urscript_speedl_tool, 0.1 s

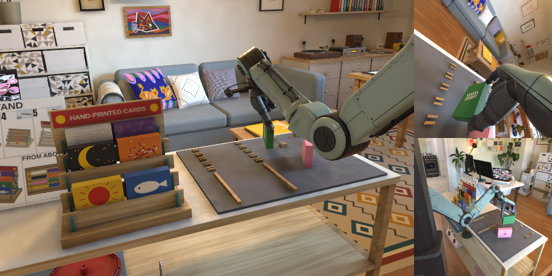R 198 346 1065, 37 93 -1, 4 0 100, 71, tips 20 -4 149, 20 117 150, 8 54 76, -13 51 68. Base. Camera 469, -1 35 94, 100 4 0

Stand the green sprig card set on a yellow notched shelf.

speedl(in_tool([-0.004, -0.001, -0.008, 0.00, 0.00, 0.00]), a=5)
rq_move(132)
set_thumb([0.000, 0.000, 0.000])
set_index([0.000, 0.000, 0.000])
set_middle([0.000, 0.000, 0.000])
set_ring([0.000, 0.000, 0.000])
set_base([0.000, 0.000, 0.00])
